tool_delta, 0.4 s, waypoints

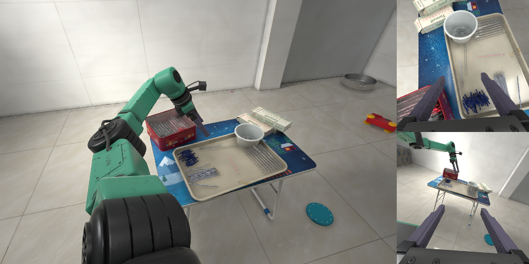R 366 357 47, -38 28 88, 88 -19 44, 80. L 18 453 625, 48 87 12, 24 0 -97, 80. Camera 1048, 0 61 79, 100 0 0

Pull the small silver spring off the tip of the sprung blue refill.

R500500500500500500500 L479494531500500500458
